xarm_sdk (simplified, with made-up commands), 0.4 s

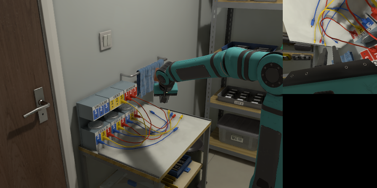R 704 -115 179, 46 -31 -83, 56 83 1, 17. Base. Camera -283 763 769, 74 -55 -39, -61 -79 -2
arm.set_servo_cartesian([703.9, -114.7, 178.6, 179.5, 33.9, 145.3])
arm.set_gripper_position(135)
base.move(0.0, 0.0, 0.0)

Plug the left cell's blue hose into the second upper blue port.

arm.set_servo_cartesian([680.9, -141.2, 113.6, 179.9, 33.5, 124.7])
base.move(0.1, 0.1, 0.0)
